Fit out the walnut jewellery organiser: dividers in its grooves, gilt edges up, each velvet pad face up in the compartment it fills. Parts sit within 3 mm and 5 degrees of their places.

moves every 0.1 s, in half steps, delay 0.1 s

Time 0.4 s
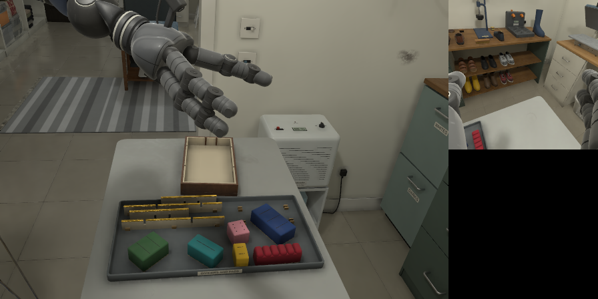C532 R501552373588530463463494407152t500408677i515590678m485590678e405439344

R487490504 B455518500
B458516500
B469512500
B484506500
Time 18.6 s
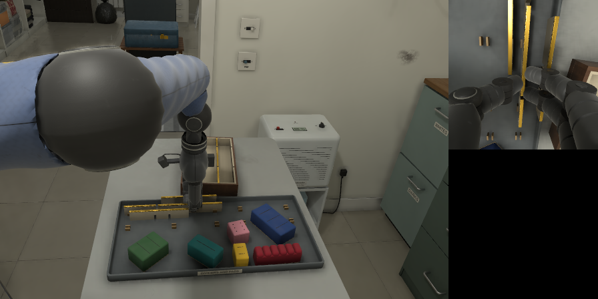C532 R484658438499600507487493599000t500489676i515510678m485510678e467537331

R496488501501500502500i500478489
R498480501499500503500
R498474501499500504500
R497468503499500504500
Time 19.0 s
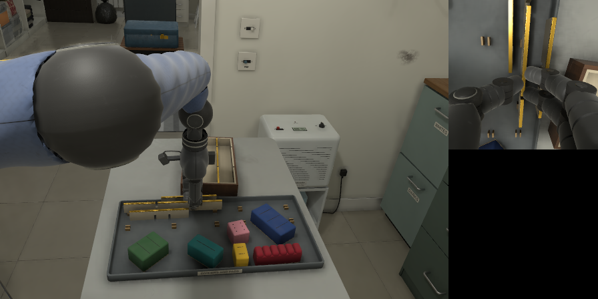C532 R484655438498600507487493599000t500489676i515510678m485510677e466537330

R498450501
R496430501e489460497
R497412505
R496410514498494501500e487450511
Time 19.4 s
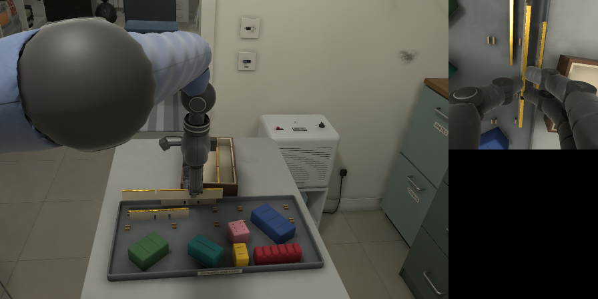C532 R484641438497600507488492599000t500489676i515510678m485510677e464528329

R501426542498472501500e483428550
R506448576500450500500e485430589
R508472601499436498500e492458612
R508490609499428498500e496480621
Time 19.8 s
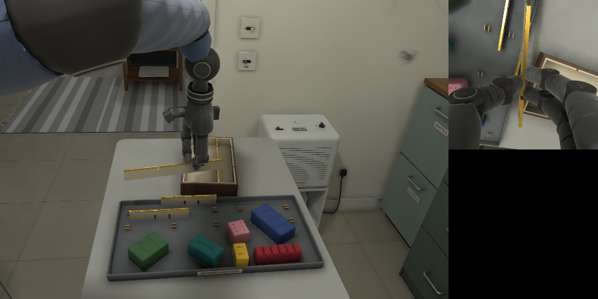C532 R485630450495600506463493593000t500489676i515510678m485510677e461517339

R509498611499426498500e490486625
R509496611501426497500e485486627
R506496609501426497500e484500625
R507496611504424499500
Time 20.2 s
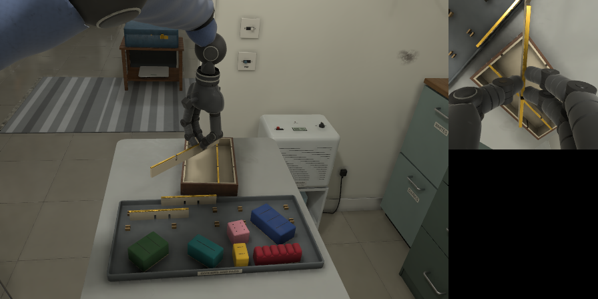C532 R487630473493600503420493559000t500489676i515510678m485510677e458512367

R507500611504426499500
R507500605501430497500
R504514589501444497500
R504528570501460497500
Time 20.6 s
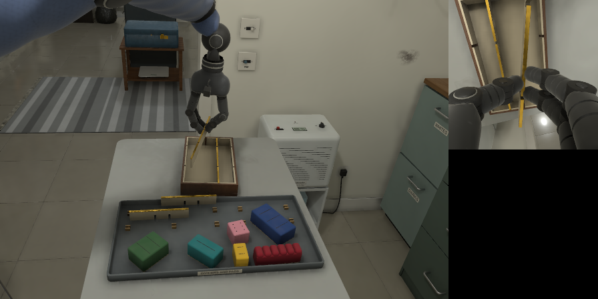C532 R489630496492600500401492510000t500489676i515510678m485510677e452512394

R504532543502478499500
R501526523
R498514507
hold
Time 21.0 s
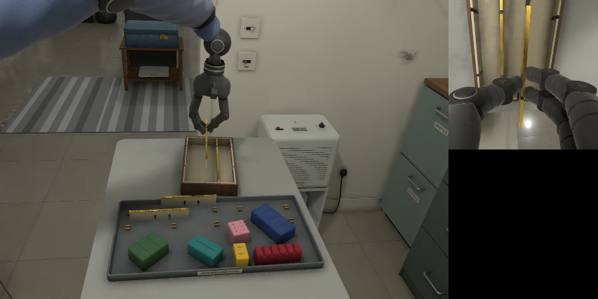C532 R490637504492600500400492496000t500489676i515510678m485510677e449517408

hold
R498498501501500497500
R498498501
hold
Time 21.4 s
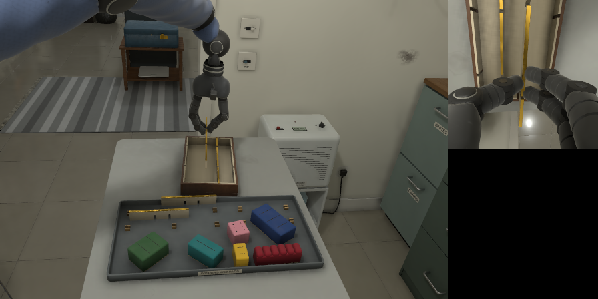C532 R490637504493600500400493496000t500489676i515510678m485510677e449517407

R498498501
R498508501498500501500
R498520501499500503500
R498534501499502503500
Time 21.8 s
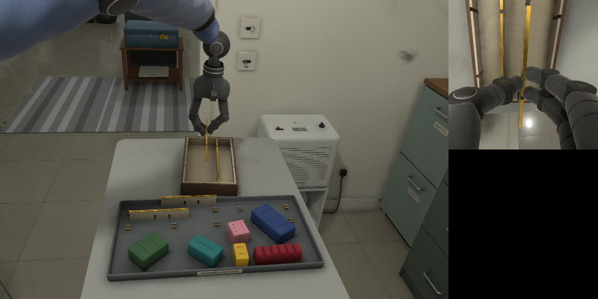C532 R490639504492600500400492496000t500489676i515510678m485510677e449518407

R500540500499502503500e504530518
R500534500499500503500
R500524500
R497512499
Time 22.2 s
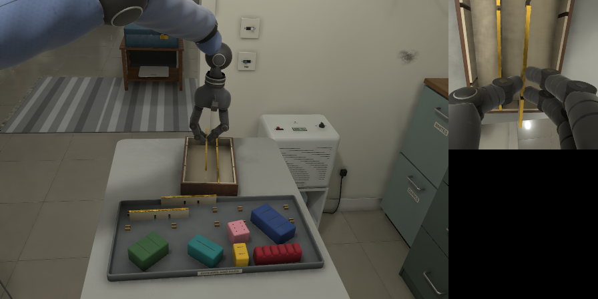C532 R491647504490600499401490497000t500489676i515510678m485510677e450522409

hold
R498498501
hold
hold
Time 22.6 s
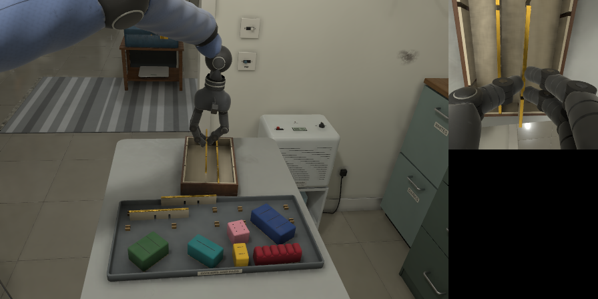C532 R491648504490600499401490497000t500489676i515510678m485510677e451524409

hold
R496500501
R496502501
R496506501
R498506501
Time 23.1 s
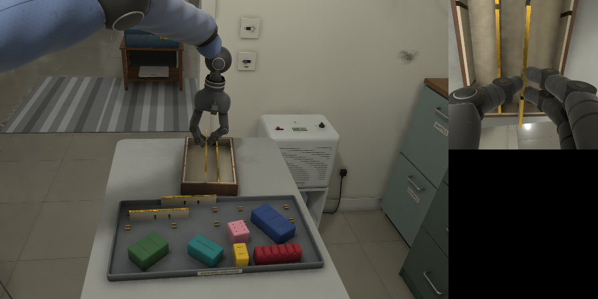C532 R490649504490600499401490497000t500489676i515510678m485510677e451524409

R498506501
R498504501
R496502501
hold
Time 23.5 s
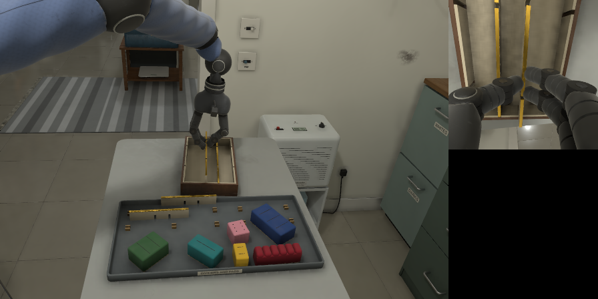C532 R490650504490600499401490497000t500489676i515510677m485510677e451525409

hold
R498498501
hold
R498504501
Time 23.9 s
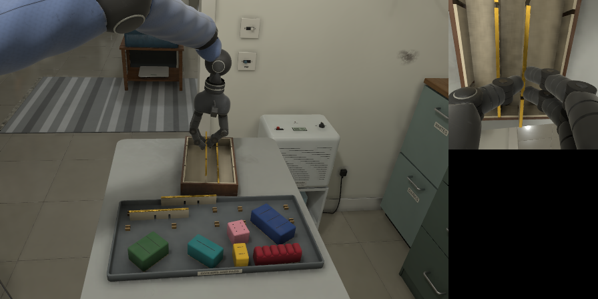C532 R490651504490600499401490497000t500489676i515510678m485510677e451525409

R498510501
R498520501
R498524501
R498522501
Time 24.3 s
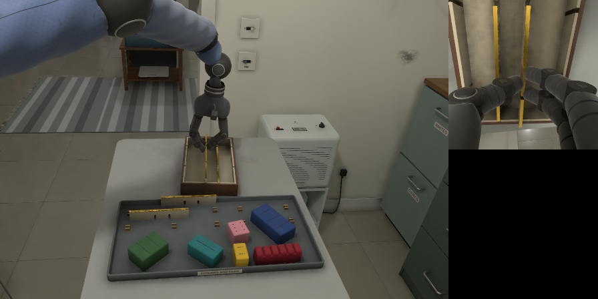C532 R490654504490600499401490497000t500489676i515510678m485510677e452527410

R498514501t500520490i500483493m500484493
Rt500507497i500494498m500494498
Rt500499500i500501500m500501500
Rt500498500i500502500m500502500
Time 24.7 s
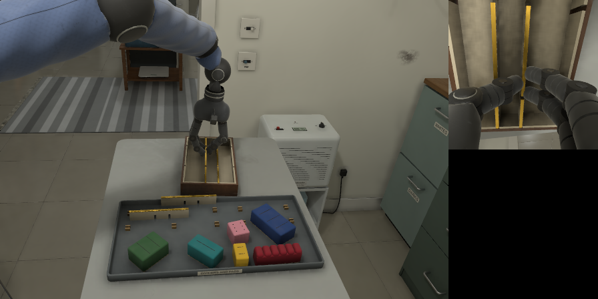C532 R490657504490600499401490497001t500488676i515511678m485511678e452529410

R498500501t500497500i500503500m500503500
Rt500496500i500503500m500503500
hold
Ri500503500m500502500
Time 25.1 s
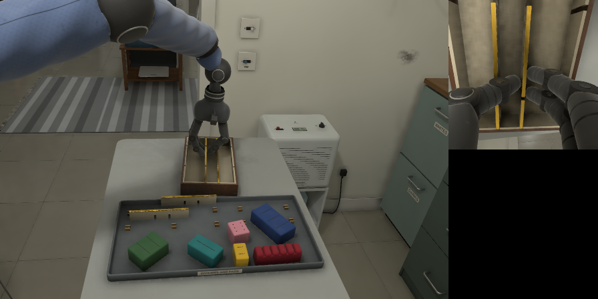C532 R490657504490600499401490497007t500484676i515514678m485514678e452530410

hold
Rt500499500
Rt500499500
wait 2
R498484501t500498501
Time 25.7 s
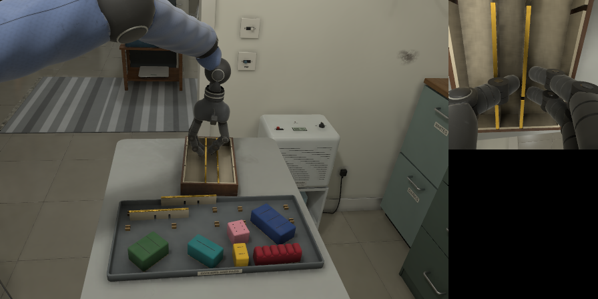C532 R490657504490600499401490497010t500484676i515517678m485516678e452529410

R498468501
R495442497500502500500m500501500
R492426490500508500500
R484428463500528500500
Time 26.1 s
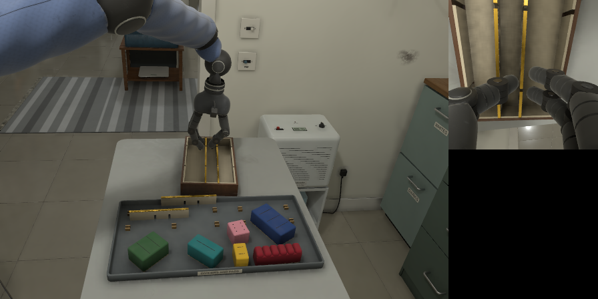C532 R490648504490600500400490498012t500482677i515517678m485516678e452526409

R474446435500550500500e527474409
R471470411500564500500e537490383
R466488404500572500500
R463498401498574501500
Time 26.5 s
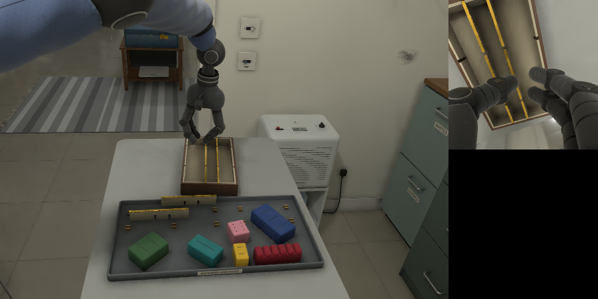C532 R485639489492600503407492535012t500482677i515517678m485517678e456518389

R463500401498574501500
R462500403498576501500e523522379
R462500403498576501500e516520388
R462500403498574501500e510520389
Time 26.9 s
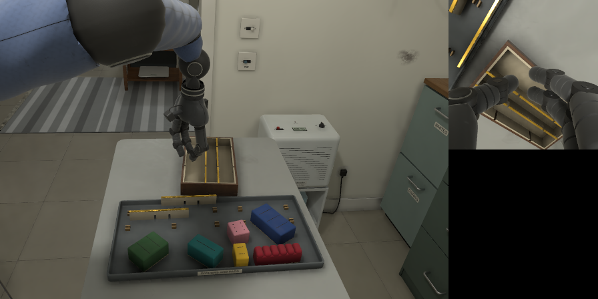C532 R477639465497600507446492584012t500482677i515517678m485517678e464523355

R465504406499570503500e505522399
R471518419499554503500
R475532437498538501500
R483534461498520501500
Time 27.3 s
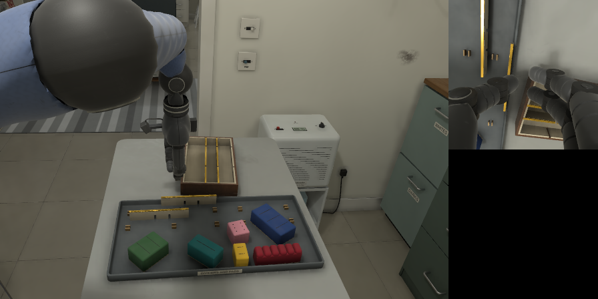C532 R472642448499600508481492598012t500482677i515517678m485517678e464526339

R490528482498508501500
R494514496
R497502499
hold
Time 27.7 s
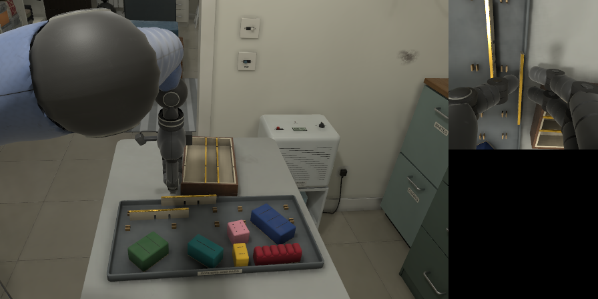C532 R470647444499600507488493599012t500482677i515517678m485517678e465530335

hold
R499504503
R499512503
R498522501
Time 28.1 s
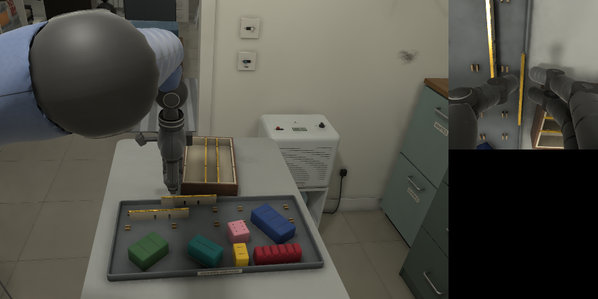C532 R470648444499600507488493599012t500482677i515517678m485517678e465531335

R498530501
R498532501e506520504
R498528501e505516503
R496520501
